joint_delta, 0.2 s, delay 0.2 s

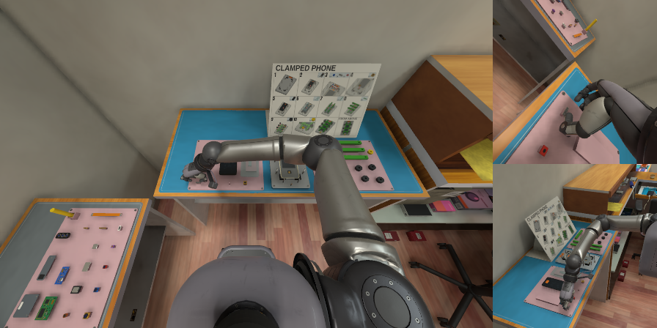R joints 82 10 77 93 -94 -39 -7, 389 194 23, 0 0 -100, 1 100 0, 16, tips 14 19 91, 14 60 92, 5 36 62, -8 34 55. Torso joints 831. Base. Head 0 59. Camera 119 0 603, 51 0 -86, 0 -100 0

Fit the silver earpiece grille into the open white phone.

R493498494493496508495500t500500500i500500500m500500499r500500499 B500500500
